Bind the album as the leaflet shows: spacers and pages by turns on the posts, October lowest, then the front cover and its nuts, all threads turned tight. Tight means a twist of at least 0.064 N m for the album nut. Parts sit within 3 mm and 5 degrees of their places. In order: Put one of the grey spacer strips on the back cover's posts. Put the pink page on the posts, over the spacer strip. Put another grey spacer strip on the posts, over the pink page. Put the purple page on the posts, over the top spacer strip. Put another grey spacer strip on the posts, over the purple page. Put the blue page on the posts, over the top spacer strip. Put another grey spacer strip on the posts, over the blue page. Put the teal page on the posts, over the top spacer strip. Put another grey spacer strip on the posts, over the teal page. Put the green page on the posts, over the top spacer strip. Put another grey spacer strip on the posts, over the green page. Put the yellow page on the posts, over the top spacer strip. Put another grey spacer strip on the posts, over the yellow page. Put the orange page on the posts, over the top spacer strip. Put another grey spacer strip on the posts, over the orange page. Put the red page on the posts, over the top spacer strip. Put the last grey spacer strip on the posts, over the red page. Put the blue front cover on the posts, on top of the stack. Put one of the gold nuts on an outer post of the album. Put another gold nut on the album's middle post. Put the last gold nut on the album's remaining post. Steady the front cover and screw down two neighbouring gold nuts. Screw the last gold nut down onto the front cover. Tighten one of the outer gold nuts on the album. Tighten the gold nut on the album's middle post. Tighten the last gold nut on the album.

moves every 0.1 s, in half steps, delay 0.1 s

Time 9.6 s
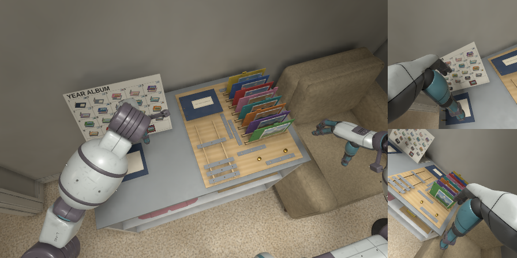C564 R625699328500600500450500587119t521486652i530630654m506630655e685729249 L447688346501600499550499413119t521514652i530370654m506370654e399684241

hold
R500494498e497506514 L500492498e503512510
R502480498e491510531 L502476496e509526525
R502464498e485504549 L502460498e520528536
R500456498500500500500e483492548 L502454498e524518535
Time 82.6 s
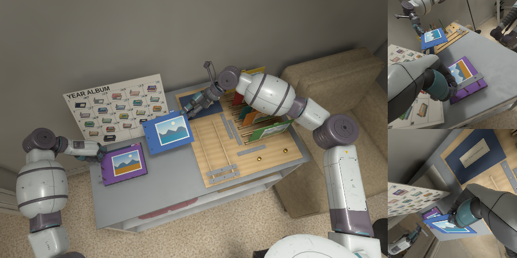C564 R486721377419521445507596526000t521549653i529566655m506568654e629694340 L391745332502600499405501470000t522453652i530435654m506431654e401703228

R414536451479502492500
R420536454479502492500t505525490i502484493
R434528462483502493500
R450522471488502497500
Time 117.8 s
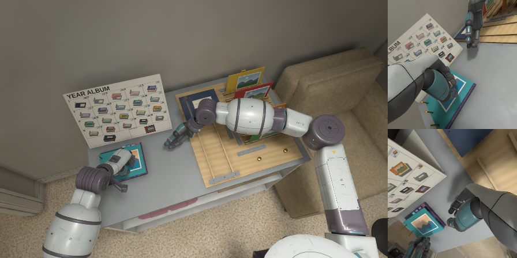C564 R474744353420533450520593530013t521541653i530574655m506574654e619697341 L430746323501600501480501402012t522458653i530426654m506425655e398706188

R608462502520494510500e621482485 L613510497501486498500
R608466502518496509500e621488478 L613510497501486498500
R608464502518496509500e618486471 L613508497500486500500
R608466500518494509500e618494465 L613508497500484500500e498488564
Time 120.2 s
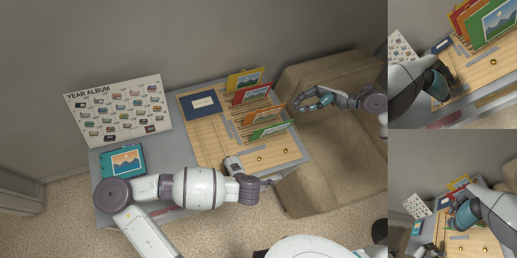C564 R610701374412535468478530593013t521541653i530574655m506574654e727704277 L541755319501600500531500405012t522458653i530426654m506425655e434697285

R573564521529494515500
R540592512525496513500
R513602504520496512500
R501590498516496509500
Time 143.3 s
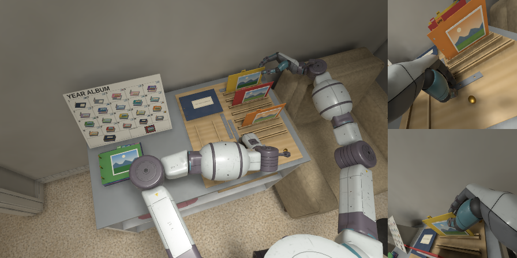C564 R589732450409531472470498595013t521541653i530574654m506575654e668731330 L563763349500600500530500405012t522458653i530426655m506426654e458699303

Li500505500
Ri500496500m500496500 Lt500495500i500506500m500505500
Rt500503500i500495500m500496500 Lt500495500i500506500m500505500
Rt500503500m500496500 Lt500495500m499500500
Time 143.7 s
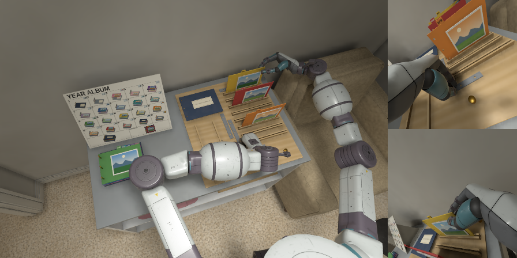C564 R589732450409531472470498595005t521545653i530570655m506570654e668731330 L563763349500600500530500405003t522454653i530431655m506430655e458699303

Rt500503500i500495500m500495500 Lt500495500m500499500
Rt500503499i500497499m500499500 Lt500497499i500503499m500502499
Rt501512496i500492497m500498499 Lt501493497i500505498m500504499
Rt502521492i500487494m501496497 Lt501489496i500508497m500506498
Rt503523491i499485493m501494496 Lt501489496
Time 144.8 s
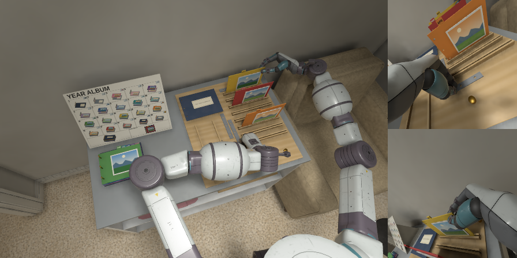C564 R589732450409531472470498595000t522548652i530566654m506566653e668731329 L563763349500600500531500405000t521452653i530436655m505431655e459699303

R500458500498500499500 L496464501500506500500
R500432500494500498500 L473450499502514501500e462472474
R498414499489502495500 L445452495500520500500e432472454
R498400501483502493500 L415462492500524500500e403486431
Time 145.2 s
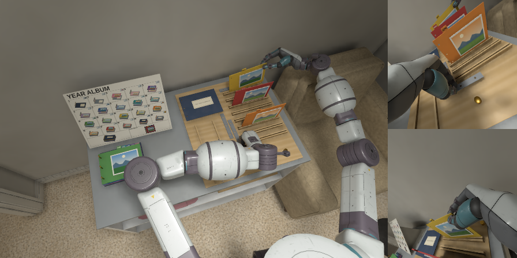C564 R589722450409531472471502596000t522548652i530566654m506566653e668727330 L560756349500600500524500403000t521452653i530436655m505431655e455696301

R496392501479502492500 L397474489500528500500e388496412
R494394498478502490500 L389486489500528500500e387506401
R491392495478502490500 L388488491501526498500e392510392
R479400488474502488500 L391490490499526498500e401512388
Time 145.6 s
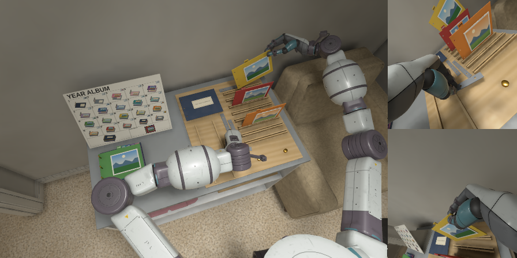C564 R588700450411532468473518595000t522548652i530566654m506566653e665711333 L538751347500600501504501400000t521452653i530436655m505431655e434694284

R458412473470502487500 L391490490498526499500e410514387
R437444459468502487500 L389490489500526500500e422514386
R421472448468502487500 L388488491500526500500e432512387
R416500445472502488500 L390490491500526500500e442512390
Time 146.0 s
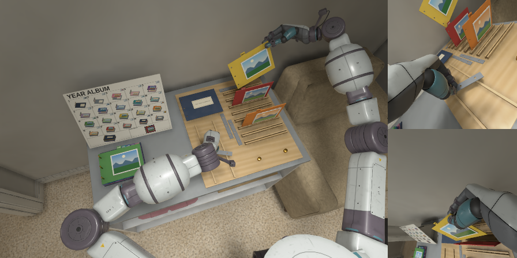C564 R578684443413532463477541589000t522548652i530566654m506566653e660696334 L515749345500600501484501401000t521452653i530436654m505431655e415697260

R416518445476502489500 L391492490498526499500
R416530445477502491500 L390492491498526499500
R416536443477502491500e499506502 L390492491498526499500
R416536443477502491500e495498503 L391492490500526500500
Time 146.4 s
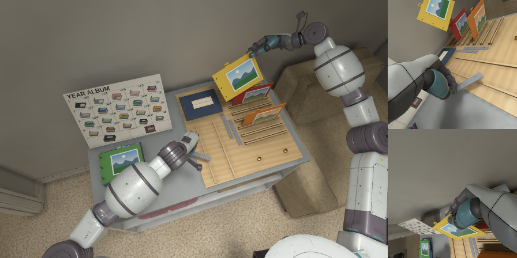C564 R560689431414532459483558580000t522548652i530565654m506566653e661695334 L492747342501600500465501406000t521452653i530436654m505431655e404700238

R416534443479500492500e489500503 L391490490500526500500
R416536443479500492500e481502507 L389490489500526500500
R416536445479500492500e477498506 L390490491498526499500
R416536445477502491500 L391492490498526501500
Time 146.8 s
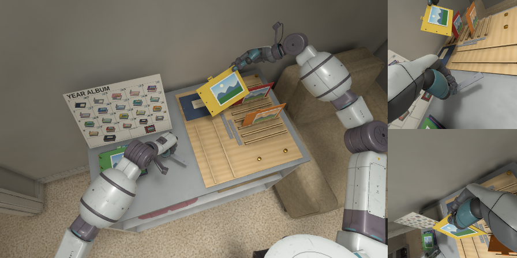C564 R542697418416530455488570570000t522548652i530565654m506566653e659695334 L468744340502600501448502415000t521452653i530436654m505431655e399703222

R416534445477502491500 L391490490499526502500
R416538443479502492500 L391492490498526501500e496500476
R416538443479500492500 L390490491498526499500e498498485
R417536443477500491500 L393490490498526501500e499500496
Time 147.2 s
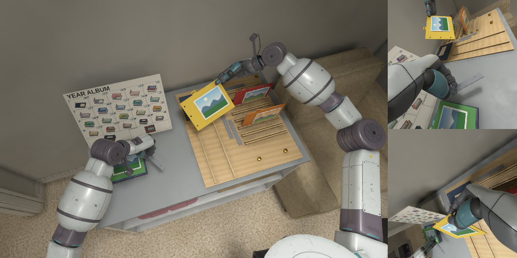C564 R524705406417528452494581558000t522548653i530565654m506567653e652695336 L445742338502600500432502426000t521452653i530436654m505431655e398704214

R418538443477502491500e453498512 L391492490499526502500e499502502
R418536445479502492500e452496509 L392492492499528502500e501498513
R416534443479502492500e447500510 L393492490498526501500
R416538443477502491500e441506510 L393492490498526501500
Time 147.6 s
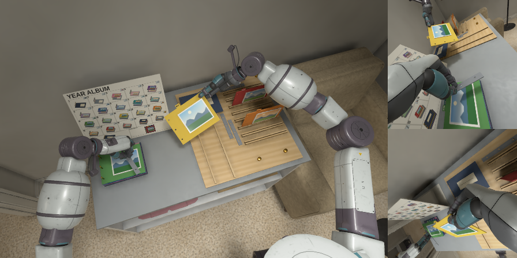C564 R506712394418525449500589545000t522548653i530565654m506567654e643695339 L422740336502600501419503441000t521452653i530436654m505431655e398704213

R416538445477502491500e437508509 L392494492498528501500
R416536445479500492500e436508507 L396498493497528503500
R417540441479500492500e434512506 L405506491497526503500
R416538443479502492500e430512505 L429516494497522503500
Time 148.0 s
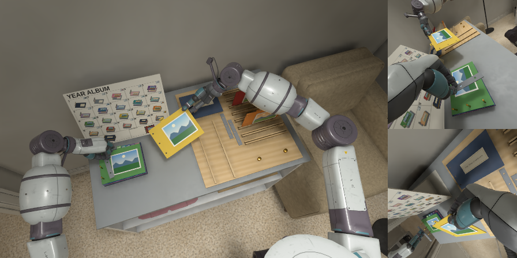C564 R488721382419522446506595530000t522548653i530565654m506567654e630697341 L399739333503600501409503459000t521452653i530436654m505431655e399704220

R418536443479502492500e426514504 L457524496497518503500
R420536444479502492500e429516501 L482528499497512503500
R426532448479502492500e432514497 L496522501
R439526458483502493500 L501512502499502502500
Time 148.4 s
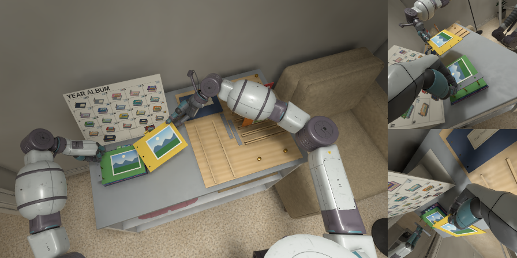C564 R471728370419519444513598515000t522548653i530565654m506567654e615700341 L391744332503600500405503469000t521452653i530436654m505431655e401704227

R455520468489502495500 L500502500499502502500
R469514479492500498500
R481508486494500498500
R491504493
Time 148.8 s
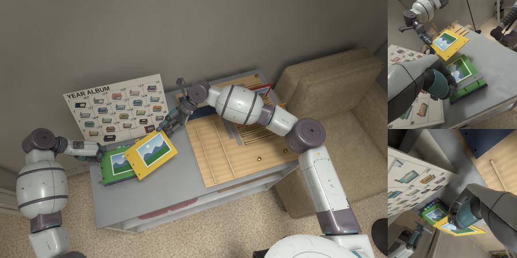C564 R462732363419517443516598507000t522548653i530565654m506567654e605702340 L391745332502600500405502470000t521452653i530436654m505431655e401704228

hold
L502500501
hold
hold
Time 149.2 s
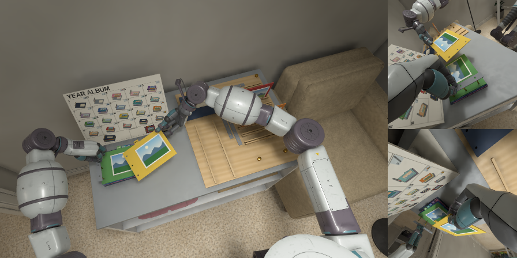C564 R461733363419517444516598506000t522548653i530565654m506567654e604703340 L391745333502600500405502470000t521452653i530436654m505431655e401704228

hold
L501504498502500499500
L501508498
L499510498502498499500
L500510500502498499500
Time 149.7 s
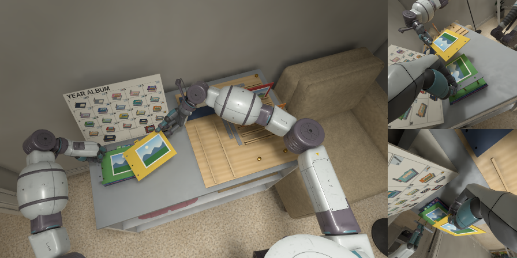C564 R461733363419517444516598506000t522548653i530565654m506567654e604703340 L391746332502600501405503470000t521452653i530436654m505431655e401705227

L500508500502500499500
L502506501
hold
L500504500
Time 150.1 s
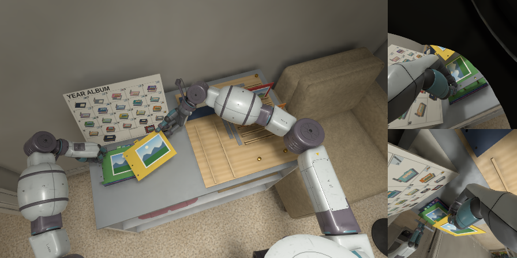C564 R461733363419517444516598506000t522548653i530565654m506567654e604703340 L391748332503600502405504470000t521452653i530436654m505431655e400706226

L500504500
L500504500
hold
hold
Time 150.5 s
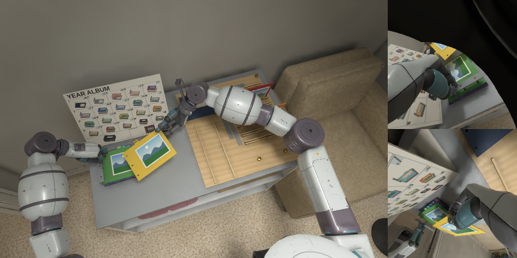C564 R461733363419517444516598506000t522548653i530565654m506567654e604703340 L391748332503600502405504470000t521452653i530436654m505431655e400706226

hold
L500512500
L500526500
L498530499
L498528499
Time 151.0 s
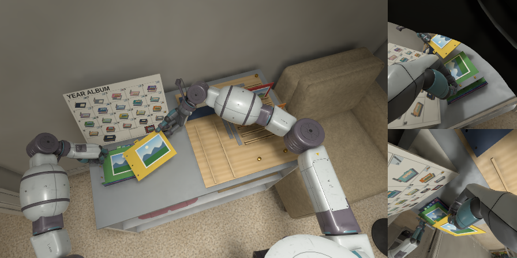C564 R461733363419517444516598506000t522548653i530565654m506567654e604703340 L391752332503600502405504470000t521452653i530436654m505431655e400707226

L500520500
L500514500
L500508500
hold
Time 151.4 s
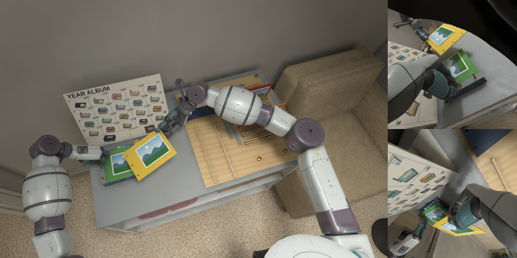C564 R461733363419517444516598506000t522548653i530565654m506567654e604703340 L391756332503600502405504470000t521452653i530436654m505431655e400708225

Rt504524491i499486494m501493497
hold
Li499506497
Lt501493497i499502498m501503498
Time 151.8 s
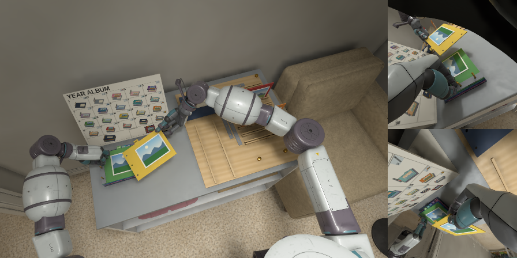C564 R461733363419517444516598506000t522548653i531565654m506567654e604703340 L391756332503600502405504470000t521452653i530436654m505431655e400709225

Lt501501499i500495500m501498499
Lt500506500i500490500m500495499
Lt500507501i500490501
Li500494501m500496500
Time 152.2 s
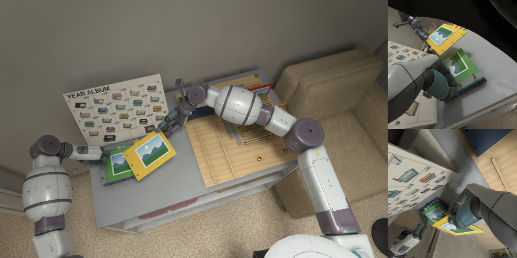C564 R461733363419517444516598506000t522548653i531565654m506567654e604703340 L391756332503600502405504470006t521455653i530429654m506428654e400709225

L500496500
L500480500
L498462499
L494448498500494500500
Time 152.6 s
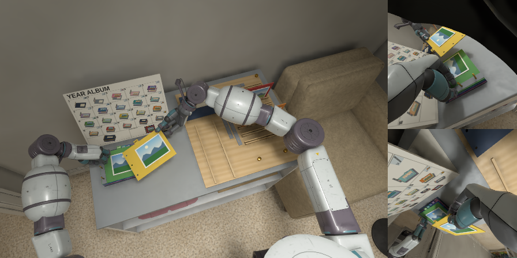C564 R461733363419517444516598506000t522548653i531565654m506567654e604703340 L391753332503600502405504470013t521459654i530425655m506425654e400708225

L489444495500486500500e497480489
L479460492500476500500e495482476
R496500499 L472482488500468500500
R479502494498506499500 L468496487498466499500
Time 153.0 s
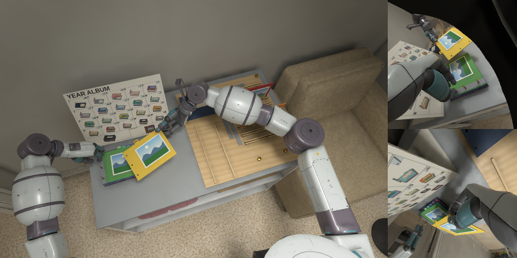C564 R461733363419517444516598506000t522548653i531565654m506567654e604703340 L388744331503600502409503458013t521459654i530426655m506425654e400705223

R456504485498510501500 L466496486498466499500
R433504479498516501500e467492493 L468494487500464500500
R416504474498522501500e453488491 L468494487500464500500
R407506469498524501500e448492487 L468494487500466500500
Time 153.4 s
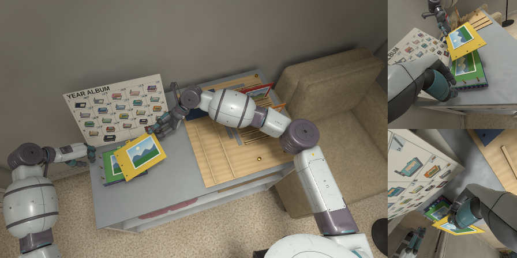C564 R450734360414516451516599503000t522548653i531565654m506567654e599702339 L381743329502600501424503435013t521459654i530426655m506425654e398705215

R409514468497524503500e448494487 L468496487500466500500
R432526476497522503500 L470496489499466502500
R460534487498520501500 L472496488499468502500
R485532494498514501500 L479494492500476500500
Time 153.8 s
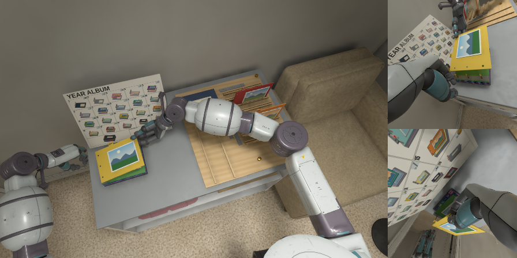C564 R433738355408514465515599499000t522548653i531565654m506567654e588701337 L374742326502600501442502418013t521459654i530426655m506425654e398705207

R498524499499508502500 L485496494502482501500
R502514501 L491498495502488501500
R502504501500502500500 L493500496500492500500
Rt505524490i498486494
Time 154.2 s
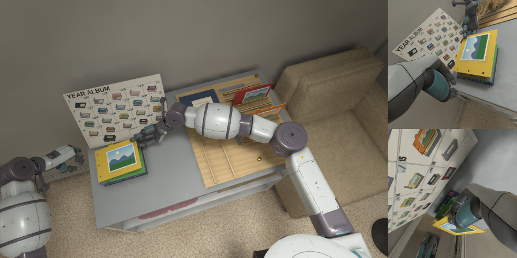C564 R432742355406513469514599498000t522548653i531565654m506567654e588703337 L371741325502600501453502412013t521459654i530426655m506425654e397705203

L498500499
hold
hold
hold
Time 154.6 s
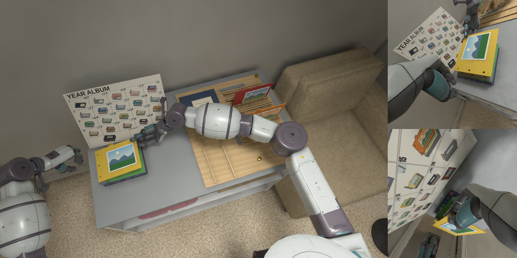C564 R432742355406513470514599498000t522548653i530565654m506567654e588703337 L371741324502600501454502411013t521459654i530426655m506425654e397705203

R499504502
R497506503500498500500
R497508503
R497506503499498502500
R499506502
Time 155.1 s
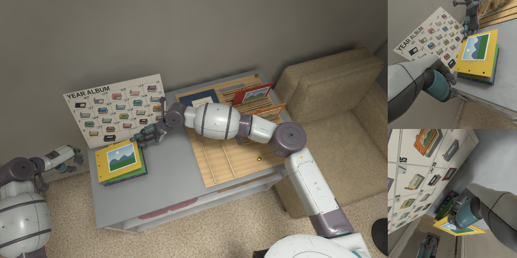C564 R432743355406513469515599498000t522548653i530565654m506567654e587704337 L371741324502600501453502411013t521459654i530426655m506425654e397705203

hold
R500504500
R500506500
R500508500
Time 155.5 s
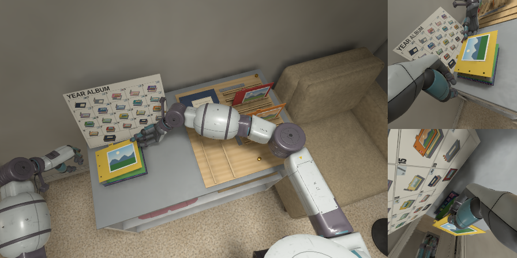C564 R432744356406513468514599498000t522548653i530565654m506567654e587705337 L371741324502600501453502412013t521459654i530426655m506425654e397705203

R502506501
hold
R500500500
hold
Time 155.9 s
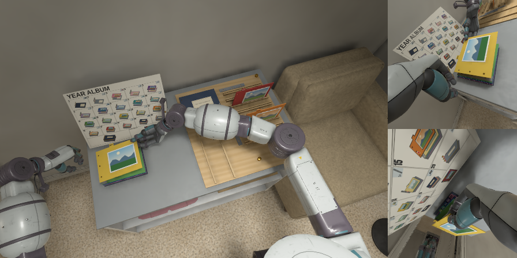C564 R432745356406513468514599498000t522548653i530565654m506567654e588706337 L371741324502600501453502411013t521459654i530426655m506425654e397705203

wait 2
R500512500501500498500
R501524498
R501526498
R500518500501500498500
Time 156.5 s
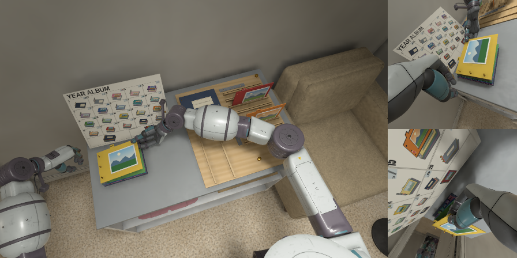C564 R432749355406514468515599499000t522548653i530565654m506567654e587707337 L371741324502600501453502411013t521459654i530426655m506425654e397705203

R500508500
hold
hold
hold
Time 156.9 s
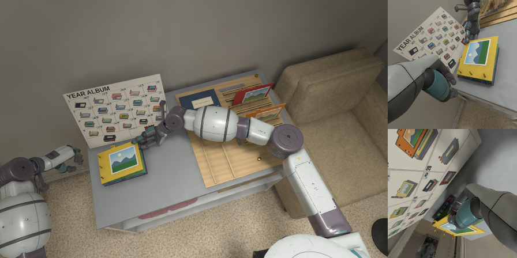C564 R432750355406515469516599499000t522548653i530565654m506567654e587708337 L371741324502600501453502411013t521459654i530426655m506425654e397705203

Rt504518493i499490496m500494497
R500500500t501506498i500496499m500498499
Rt500499500i500501500m500501500
hold
Ri500501500m500501500
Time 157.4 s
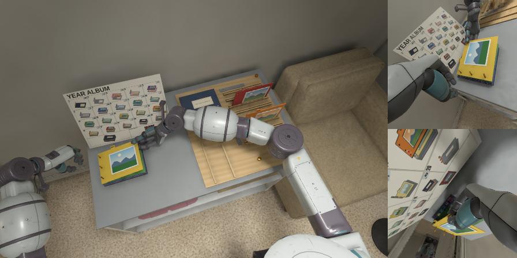C564 R432750355406515469516599499001t521546653i530567654m506568654e587708337 L371741324502600501453502411013t521459654i530426655m506425654e397705203

Rt501500500i500501500m500501500
Rt500498500i500503500m500503500
Rt500495500i500507500m500505500
Rt500495500
Rt500497500
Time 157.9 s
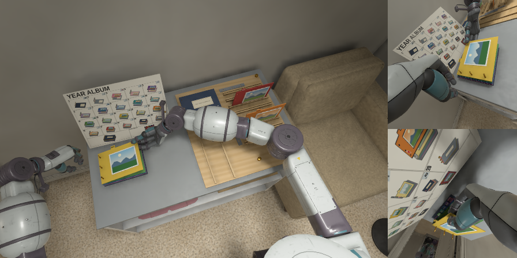C564 R432750356406515468516599499009t522543653i530572654m506573654e587708337 L371741324502600501453502412013t521459654i530426655m506425654e397705203

Ri500501500m500502500
R501502498502500492500
R501504498502500484500m499502501 L504500501
R501502496505502476500m499503501 L519502505500502500500
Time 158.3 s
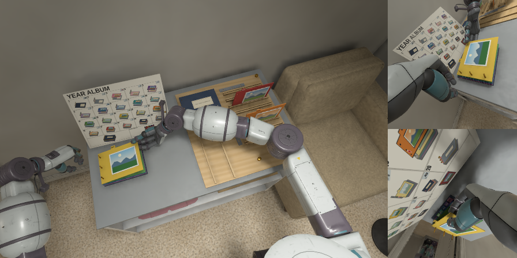C564 R432750355407518469519598500012t522541653i530574654m506573654e586707336 L371741325502600501453502411013t521459654i530426655m506425654e397705203

R502504494506502471500m499503501e465468486 L540506513500506500500
R508504494509500469500m500504501e466482486 L567508521500508500500
R514504494508500471500m500503501e474486488 L587508529500512500500
R527488493507500483500 L601508533500514500500
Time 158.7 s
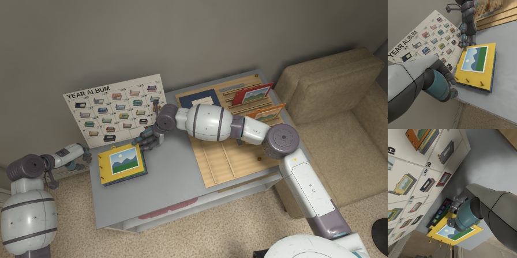C564 R434752355412538471539592504014t522541653i530574654m505576655e580701334 L381743328502600501450502414013t521459654i530426655m506425654e397706203

R538466492508498494500m500499500 L607508533500514500500e501496513
R548442501516494502500 L609508533500514500500e501492517
R554426509523490509500m500498499 L609506533502514501500
R572434518524488511500 L607510535501514498500
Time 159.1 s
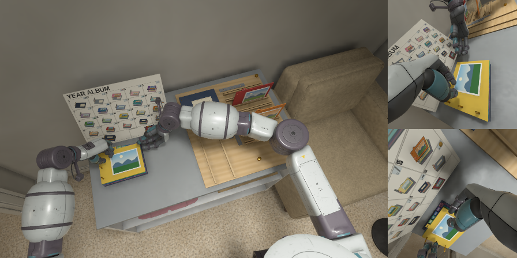C564 R442744354414543473541590514013t522541653i530575654m506576655e585694335 L404744335501600500441501419013t521459654i530426655m506425654e397705206

R591452524524490509500m500499500e612468517 L607512535501514498500
R602468529524490509500e619470513 L609512535500514500500
R606472528524488511500e620480509 L609510533500514500500
R607478526523488509500e622490504 L607512533501514498500
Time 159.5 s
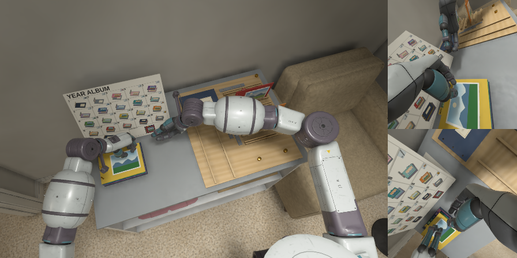C564 R462734359413542474533588533013t522541653i530575654m506575655e607686339 L427747342501600500433501426013t521459654i530426655m506425654e398705214

R605480526523490509500e617494498 L607510535501514498500
R604480528523490509500e619500492 L607510535500514500500
R606482528523490509500e616504487 L607510535500514500500
R606480528523490509500e618510482 L607510533501514498500
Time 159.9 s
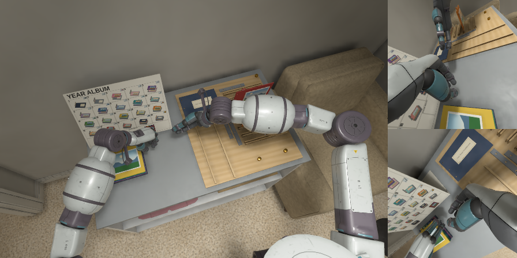C564 R484729365412541475524583550013t522541653i530575654m506575655e633684338 L450749350501600500426500433013t521459654i530426655m506425654e400705226

R607482526523490509500e615514477 L607510533501514498500
R607480526522490510500e610514471 L607510535502514501500
R606482528522490510500e607516466 L609510533500514500500
R606480528523490509500 L609508533500514500500
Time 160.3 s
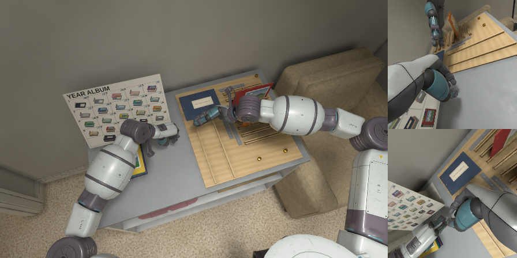C564 R507725371411539475514574565013t522541653i530575654m506575655e658687334 L473751357501600500419500441013t521459654i530426655m506425654e405704240

R606482528523490509500 L607512533500514500500
R604480528522490510500e599528453 L607510535502514499500e539500576
R606480528522490510500e593526452 L607510535502514499500e543498575
R607480526523490509500e588528446 L607510533500514500500e548500578
